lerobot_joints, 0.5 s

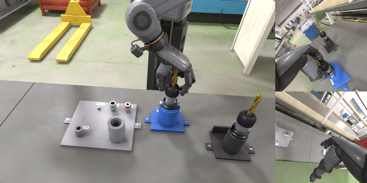R joints 61 72 -21 99 -108 95 -148, 561 -231 343, 0 0 -100, 100 0 0, 96, tips 17 -13 122, 29 106 124, 6 107 125, -18 107 121. L joints 108 59 -113 98 101 -100 162, 572 286 154, 0 0 -100, 37 -93 0, 44, tips 17 -16 123, 26 -76 125, 6 -77 125, -13 -40 67. Torso joints 673. Base. Camera 1011 411 519, -66 -37 -65, -50 87 2
{"right_j1.pos": 61.2, "right_j2.pos": 72.1, "right_j3.pos": -20.9, "right_j4.pos": 99.5, "right_j5.pos": -108.1, "right_j6.pos": 95.5, "right_j7.pos": -147.6, "right_grip.pos": 100, "right_thumb_x.pos": 16.9, "right_thumb_y.pos": -12.7, "right_thumb_z.pos": 121.9, "right_index_x.pos": 29.1, "right_index_y.pos": 105.9, "right_index_z.pos": 123.5, "right_middle_x.pos": 5.6, "right_middle_y.pos": 107.0, "right_middle_z.pos": 124.6, "right_ring_x.pos": -18.0, "right_ring_y.pos": 106.8, "right_ring_z.pos": 121.1, "left_j1.pos": 107.8, "left_j2.pos": 59.1, "left_j3.pos": -112.7, "left_j4.pos": 97.6, "left_j5.pos": 101.3, "left_j6.pos": -99.8, "left_j7.pos": 161.8, "left_grip.pos": 45, "left_thumb_x.pos": 16.9, "left_thumb_y.pos": -16.5, "left_thumb_z.pos": 123.4, "left_index_x.pos": 26.2, "left_index_y.pos": -76.4, "left_index_z.pos": 124.9, "left_middle_x.pos": 5.6, "left_middle_y.pos": -76.6, "left_middle_z.pos": 124.7, "left_ring_x.pos": -13.1, "left_ring_y.pos": -40.3, "left_ring_z.pos": 66.6, "t1.pos": 672.9, "forward.pos": 0.0, "left.pos": 0.0, "turn_left.pos": 0.0}

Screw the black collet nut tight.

{"right_j1.pos": 61.2, "right_j2.pos": 72.0, "right_j3.pos": -21.0, "right_j4.pos": 99.5, "right_j5.pos": -108.1, "right_j6.pos": 95.5, "right_j7.pos": -147.6, "right_grip.pos": 100, "right_thumb_x.pos": 16.8, "right_thumb_y.pos": -12.7, "right_thumb_z.pos": 121.9, "right_index_x.pos": 29.1, "right_index_y.pos": 105.9, "right_index_z.pos": 123.5, "right_middle_x.pos": 5.6, "right_middle_y.pos": 107.0, "right_middle_z.pos": 124.6, "right_ring_x.pos": -18.0, "right_ring_y.pos": 106.8, "right_ring_z.pos": 121.1, "left_j1.pos": 108.1, "left_j2.pos": 59.9, "left_j3.pos": -112.9, "left_j4.pos": 99.1, "left_j5.pos": 99.7, "left_j6.pos": -99.1, "left_j7.pos": 159.9, "left_grip.pos": 22, "left_thumb_x.pos": 17.7, "left_thumb_y.pos": -28.0, "left_thumb_z.pos": 122.0, "left_index_x.pos": 25.9, "left_index_y.pos": -67.8, "left_index_z.pos": 124.1, "left_middle_x.pos": 5.6, "left_middle_y.pos": -67.9, "left_middle_z.pos": 123.4, "left_ring_x.pos": -13.2, "left_ring_y.pos": -40.5, "left_ring_z.pos": 66.3, "t1.pos": 672.9, "forward.pos": 0.0, "left.pos": 0.0, "turn_left.pos": 0.0}
